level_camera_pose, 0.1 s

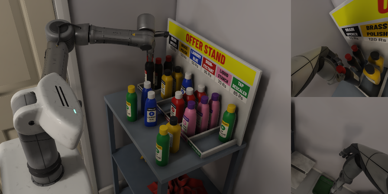R 387 391 167, 0 100 0, 89 0 45, 104, tips 9 -10 133, 25 112 135, 7 113 135, -11 113 131. L 24 605 1189, 2 100 0, -1 0 -100, 22, tips 15 -31 134, 26 -68 136, 7 -70 135, -11 -47 60. Base. Camera 826, 0 58 82, 100 0 0
R597598292500600500589500545104t500500500i500500500m500500500r500500500 L506651547502600500499500400022t500500500i500500500m500500500r500500500 B500500500

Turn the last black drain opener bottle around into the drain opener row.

L505653552500600501529501404007t500475491i498512496m499512495
